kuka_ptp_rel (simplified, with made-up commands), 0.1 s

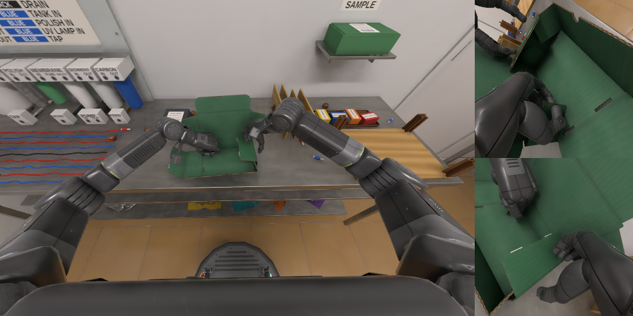R joints 59 32 -58 102 52 -73 23, 502 -72 101, -4 0 -100, 81 58 -3, 64, tips 17 7 125, 19 86 125, 4 86 125, -13 86 121, -27 89 109. L joints 51 35 -56 88 77 -59 -56, 518 109 25, 27 0 -96, -5 100 -1, 0, tips 24 -40 104, 19 -56 107, 7 -46 61, -10 -43 56, -22 -42 51. Torso joints 293. Base. Head -1 51. Camera 83 -1 575, 60 -1 -80, -2 -100 0

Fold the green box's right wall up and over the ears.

R: PTP_REL {A1 -0.25, A2 0.77, A3 0.22, A4 -0.36, A5 2.26, A6 1.84, A7 -5.05}
R: GRIP(62.3)
R: SET_little({little_x 0.2, little_y -1.6, little_z 0.0})
